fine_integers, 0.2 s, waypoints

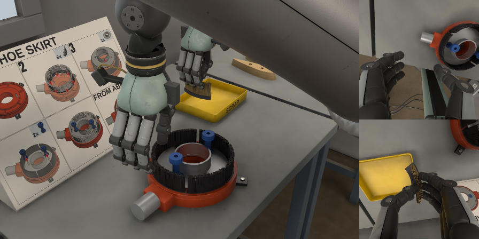R 542 -201 116, 1 10 -100, 20 98 10, 1, tips 0 -8 144, 23 7 146, 0 11 146, -23 9 146. L 430 201 191, 1 -1 -100, -1 -100 1, 59, tips 0 39 145, 23 -37 146, 0 -38 147, -23 -38 146. Base. Camera 121 671 593, 40 -75 -53, -88 -48 0
54191,-20129,11641,3129,31220,1554,103,0,-808,14408,2303,700,14625,0,1065,14605,-2303,873,14608,43035,20086,19126,31288,-129,87,5924,0,3904,14473,2303,-3746,14631,0,-3790,14668,-2303,-3772,14615,0,0,0

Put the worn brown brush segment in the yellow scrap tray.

54207,-25219,11348,3125,31197,1748,0,0,1929,12733,2303,-832,13915,0,-465,13923,-2303,-656,13934,43034,20010,19131,31293,-127,87,6021,0,3875,14476,2303,-3768,14622,0,-3838,14688,-2303,-3801,14606,-9,2,3
